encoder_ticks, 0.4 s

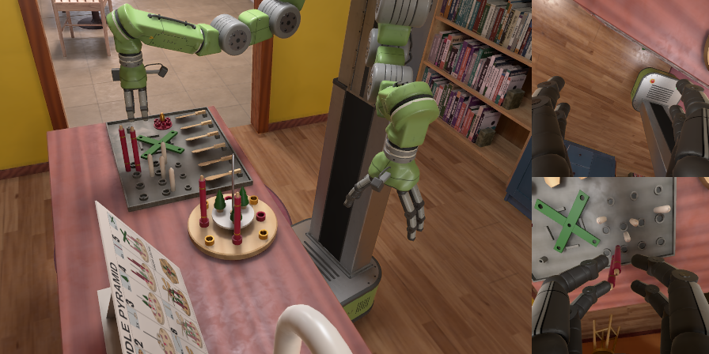R joints 0 22 47 42 59 -145 -9, 601 -180 215, 0 1 -100, 38 93 1, 25, tips 18 -21 147, 18 21 146, -18 21 146, -18 -21 146. L joints 48 -26 97 44 64 -153 123, 332 498 237, 1 0 -100, 27 -96 0, 126, tips 18 74 147, 18 -74 147, -18 -74 147, -18 74 147. Torso joints 797. Base. Camera 965 945 879, -47 -64 -61, -83 56 4
2046,2301,2582,2526,2720,394,1942,25,18,-21,147,18,21,146,-18,21,146,-18,-21,146,2589,1747,3156,2553,2777,302,3446,126,18,74,147,18,-74,147,-18,-74,147,-18,74,147,797,0,0,2048

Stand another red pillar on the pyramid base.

2057,2301,2583,2525,2719,394,1938,26,18,-21,147,18,22,146,-18,21,146,-18,-21,146,2588,1747,3156,2554,2776,303,3446,126,18,74,147,18,-74,147,-18,-74,147,-18,74,147,797,0,0,2048
